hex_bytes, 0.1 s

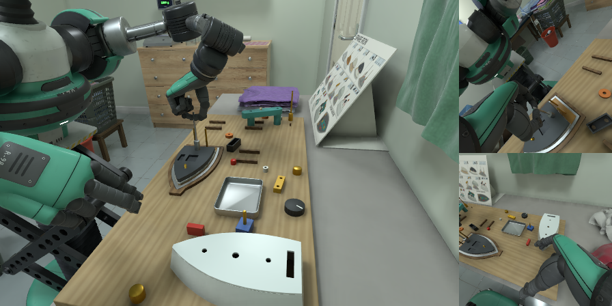R -192 211 292, -5 80 59, 96 20 -19, 96, tips 15 -9 124, 23 102 126, 7 103 125, -10 40 66, -21 39 60. L -102 242 608, -1 100 -1, 87 0 -48, 0, tips 19 -38 106, 19 -53 108, 7 -45 62, -10 -43 56, -22 -42 51. Base. Camera 364, -2 48 88, 100 4 0

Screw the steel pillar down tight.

8008008008008008000008008008008008008008008008008008008008008008008087FB80080F806A97FFF800800800800800800800800800800800800800800800800800800
